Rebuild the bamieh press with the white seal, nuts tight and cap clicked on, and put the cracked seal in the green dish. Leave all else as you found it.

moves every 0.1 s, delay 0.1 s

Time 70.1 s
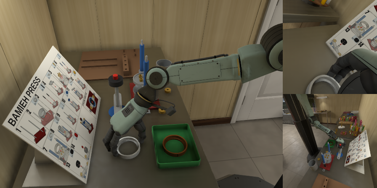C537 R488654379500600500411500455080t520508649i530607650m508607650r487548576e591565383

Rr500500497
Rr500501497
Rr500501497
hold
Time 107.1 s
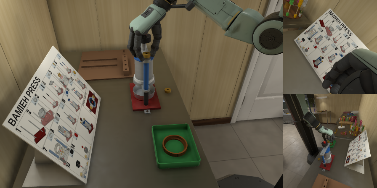C537 R503595432500600501411500454032t518526649i531577650m508576649r487551568e592563400

R472500498500494501500t499502498i500507500m500508500r500498507
R479499513500494501500t497499499r500497508
R490499522500494501500t495497500i499503500r500498508
R506500523500494501500t495495501
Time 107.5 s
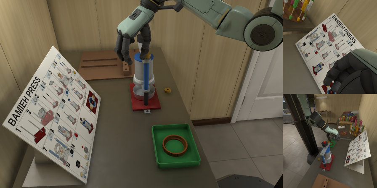C537 R494595429500600501415500447035t523530647i531585650m508585649r487549574e585560402

R518500517500493501500t496493501r500500503
R524500504500494500500t498491501r500500502
R524500491500494500500t501492501
R516501481501494500500t503495501
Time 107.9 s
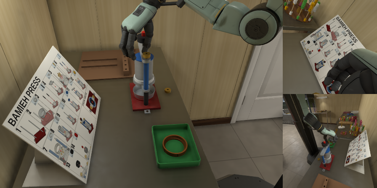C537 R499595436499600501421500439040t515527648i530586650m508585649r487548579e586559406

R505500475501494500500t505499501
R491500478500494500500t504502501
R481500485500495500500t504507500
R476500499500497500500t501510500
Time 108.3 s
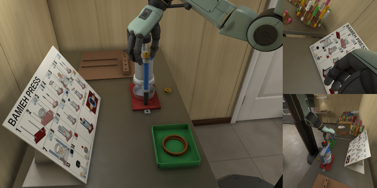C537 R501595427498600502427500431051t522516650i530586650m508585649r487548580e587560402

R477500512t496511499
R487500522t490509499
R499500528t488502500m500501501
R513501522t489495500
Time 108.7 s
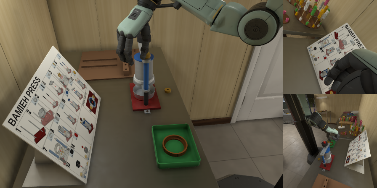C537 R495595431499600502428500430031t524536647i530586650m508585649r487548580e581557407

R523501511t492490501
R525500495t496489502
R518500482t502490502
R505500476501500500500t506495501
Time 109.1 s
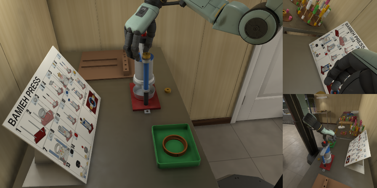C537 R502595435498600502428500430040t511527648i530586650m508586650r487548580e586559406

R492501476t508501500
R481501486t508507500
R474500497t504512499
R477499511500499501500t498514499
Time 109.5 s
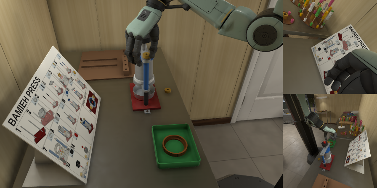C537 R500595426498600503428501431051t526517650i530586650m508586650r487548580e585560402

R484499521t491513498
R496500526t489506499
R511501524500499501500t487497500
R522501512t491492501
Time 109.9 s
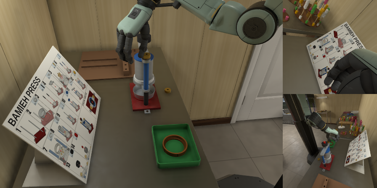C537 R495595432498600503428500430031t523537646i530586650m508586650r487548580e582557406

R526501498t494487502
R519500484501500500500t501487502
R508501475t507491502
R493501476500500500500t510498502
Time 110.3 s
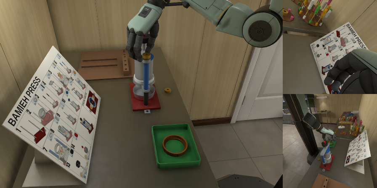C537 R503595433496600503429500430044t509524647i530586650m508586650r487548580e588560404

R481501483t510506501
R476501496t505512500
R476501509t499515499
R484500520t492514499
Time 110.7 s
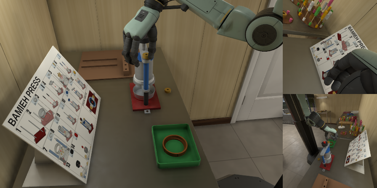C537 R499595426497600504428501430051t528516650i530586650m508586650r487548580e586560402

R494500527501499502500t489510499
R509500524t486499500
R521501515t489492501
R526501500t493486502
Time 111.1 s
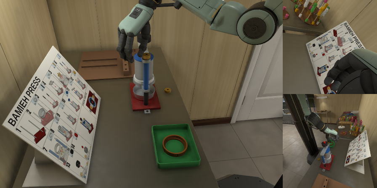C537 R497595435496600504428500430027t518540646i530586650m508586650r487548580e585558406

R523501486t499484503
R510501475t506488502
R495502473500500500500t510495501
R481502481t511503501
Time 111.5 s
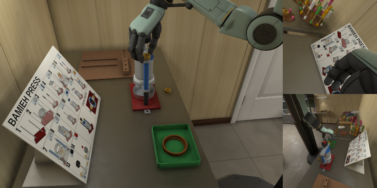C537 R504595431495600505429500430049t509519648i530586650m508586650r487548580e589561402

R473502491t510512500
R473502504t507522500
R478503515t500533499
R490503521500499502500t495539499
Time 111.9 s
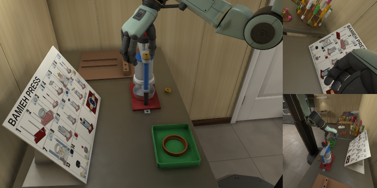C537 R497595429497600505428502431069t533498648i530586650m508586650r487548580e583558404

R502503522t489542498
R513506513t487540496
R520509501t488528495
R516508486499499503500t486521495
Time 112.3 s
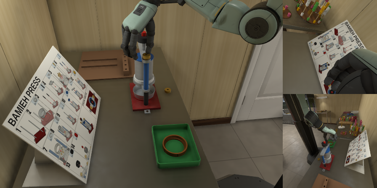C537 R500593436497600506428502431039t530528648i530586650m508586650r487548580e584558406

R507507475t491513496
R493506472t498510497
R481506475t507512498
R473505486t512518498
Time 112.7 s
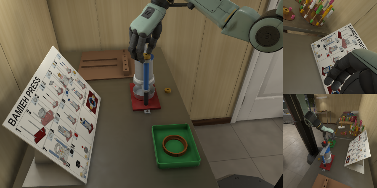C537 R503594429495600507428501431046t505521648i530586650m508586650r487548580e589562400

R470505499t515528497
R477506510498499502500t512536495
R487506518t506542493
R501507518t499544492
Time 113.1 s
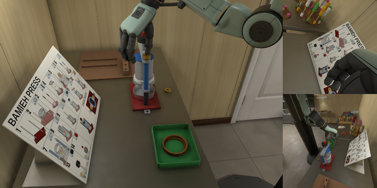C537 R497594432496600508428503431056t527511650i530586650m508586650r487548580e583558405

R511508514t494541491
R514509508t492534491
R512509502t492525492
R508508497t494516495
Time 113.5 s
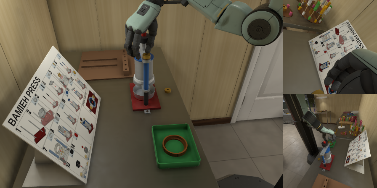C537 R503594437495600507428502430026t522541645i530586650m508586650r487548580e587560405

R505507496t497509497
R502506497t500504499
Rt502499501
Rt504494503
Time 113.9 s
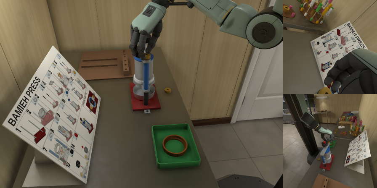C537 R505595437494600507429500430021t515546643i530586650m508586650r487548580e589561405

Rt505490504
Rt506487504
R500506499t507484505
Rt507481505
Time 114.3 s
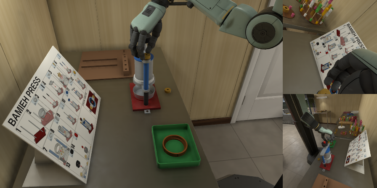C537 R504594436493600507429500430025t516542645i530586650m508586650r487548580e589561404

Rt508479505
Rt509476505
Rt509474504
Rt508477503
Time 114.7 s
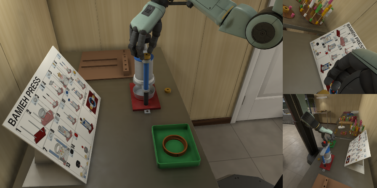C537 R505595436494600506429500430041t522527649i530586650m508586650r487548580e589561404

R499501501t497501499
R497500498t495509499
R493499495t494511499
R492499495
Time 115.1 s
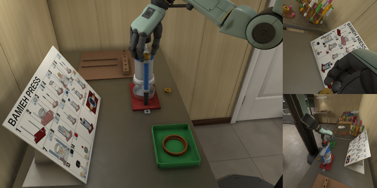C537 R504596436494600506429500430044t521524649i530586650m508586650r487548580e589561404

R492499496
R494495497
R497490498t499505499
R499487499t499507499
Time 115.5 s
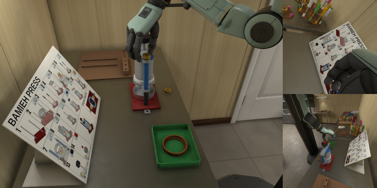C537 R502595435494600506429500430046t520521649i530586650m508586650r487548580e588560404

R502487500t500507499
R506492503t500502500
R509498506t500499500
R508505505
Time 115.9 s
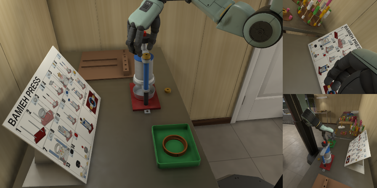C537 R503590435494600506429500430039t519528648i530586650m508586650r487548580e587560405

R504509503
R501511501
R500511500
R500508500
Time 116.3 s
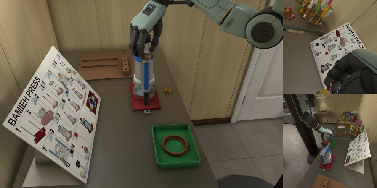C537 R505594436494600506429500430041t519526649i530586650m508586650r487548580e589561405

R500504500
R501502500
hold
hold
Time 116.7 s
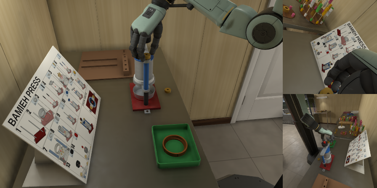C537 R505596437494600506429500430041t519526649i530586650m508586650r487548580e590561404

hold
Rt500503500i500498500m500496499
R500499500t500506500i500494500m500493499
Rt500509500i500491500m500490500
R500500500t500511500i500489500m500489500
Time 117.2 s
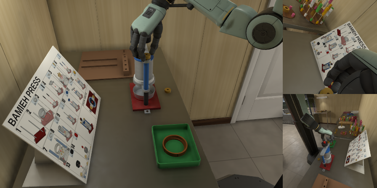C537 R505596437494600506429500430030t519531649i530581650m508580650r487548580e590561404

R500501500t501503500i500499500m500499500
Rt502513496i499495498m500495497r500501498
R500501500t503525491i499490496m499489494r500500496
R500501499500501500500t504532487i498485495m499485493
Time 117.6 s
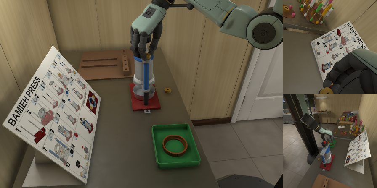C537 R505596437494600506429500430021t520537648i530577649m508577649r487549578e590561404

R499500499500504500500t503530488r500500496
R499499499500508500500t503531488i498485495m499484494r500500497
R499499499501512500500r500500497
R499500499501516500500r500501497
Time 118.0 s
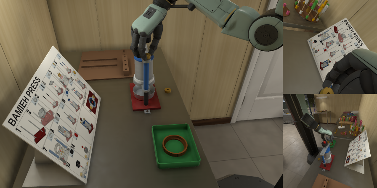C537 R505596437495600506423500437019t519538648i531575649m507576649r487548574e591562403

R499500499500518501500r500501497
R499499499500518501500
R498499500500518500500t507531488i497487496r500501497
R498499500500519500500
